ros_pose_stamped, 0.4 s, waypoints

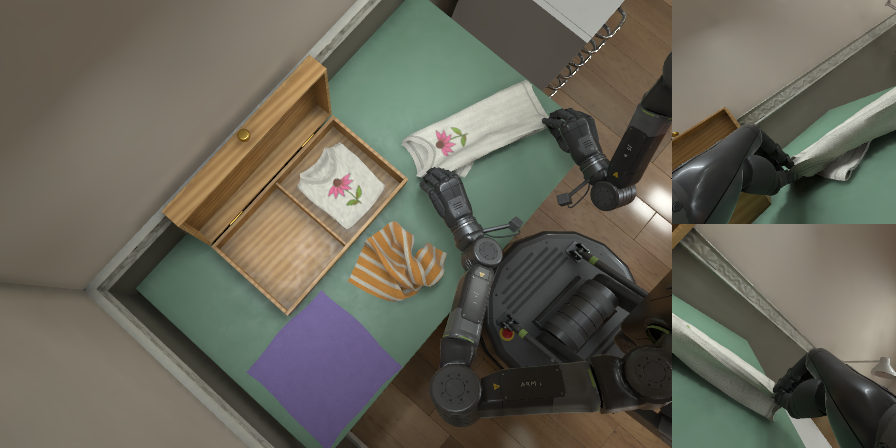R 475 -127 826, 65 -23 -73, 69 -24 68, 0, tips 14 42 124, 22 51 126, 4 48 126, -12 47 121, -28 49 109. L 567 150 824, 64 -23 -73, -69 24 -68, 0, tips 14 -38 125, 22 -53 126, 1 -51 126, -12 -47 121, -28 -49 109. Base. Camera 506 540 2115, 11 -11 -99, -70 -72 0
right_pose: {position: {x: 0.4746, y: -0.1271, z: 0.8256}, orientation: {x: 0.758, y: 0.540, z: 0.212, w: 0.300}}
right_gripper: {position: 0.0000}
right_thumb: {thumb_x: 0.0144, thumb_y: 0.0418, thumb_z: 0.1243}
right_index: {index_x: 0.0220, index_y: 0.0507, index_z: 0.1258}
right_middle: {middle_x: 0.0038, middle_y: 0.0482, middle_z: 0.1255}
right_ring: {ring_x: -0.0124, ring_y: 0.0473, ring_z: 0.1214}
right_little: {little_x: -0.0279, little_y: 0.0492, little_z: 0.1095}
left_pose: {position: {x: 0.5669, y: 0.1500, z: 0.8237}, orientation: {x: -0.541, y: 0.757, z: -0.299, w: 0.211}}
left_gripper: {position: 0.0000}
left_thumb: {thumb_x: 0.0139, thumb_y: -0.0378, thumb_z: 0.1254}
left_index: {index_x: 0.0215, index_y: -0.0525, index_z: 0.1263}
left_middle: {middle_x: 0.0012, middle_y: -0.0512, middle_z: 0.1262}
left_ring: {ring_x: -0.0125, ring_y: -0.0469, ring_z: 0.1215}
left_little: {little_x: -0.0280, little_y: -0.0490, little_z: 0.1093}
base: {forward: 0.0000, left: 0.0000, turn_left: 0.000}

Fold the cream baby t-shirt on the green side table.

right_pose: {position: {x: 0.4589, y: -0.1221, z: 0.8126}, orientation: {x: 0.758, y: 0.538, z: 0.211, w: 0.301}}
right_thumb: {thumb_x: 0.0204, thumb_y: 0.0771, thumb_z: 0.1047}
right_index: {index_x: 0.0183, index_y: 0.0283, index_z: 0.1148}
right_middle: {middle_x: 0.0049, middle_y: 0.0379, middle_z: 0.1199}
right_ring: {ring_x: -0.0124, ring_y: 0.0472, ring_z: 0.1214}
right_little: {little_x: -0.0278, little_y: 0.0491, little_z: 0.1095}
left_pose: {position: {x: 0.5513, y: 0.1554, z: 0.8109}, orientation: {x: -0.541, y: 0.758, z: -0.299, w: 0.210}}
left_thumb: {thumb_x: 0.0197, thumb_y: -0.0783, thumb_z: 0.1044}
left_index: {index_x: 0.0185, index_y: -0.0278, index_z: 0.1144}
left_middle: {middle_x: 0.0054, middle_y: -0.0384, middle_z: 0.1192}
left_ring: {ring_x: -0.0124, ring_y: -0.0472, ring_z: 0.1211}
left_little: {little_x: -0.0278, little_y: -0.0495, little_z: 0.1093}
base: {forward: 0.0001, left: 0.0002, turn_left: 0.000}
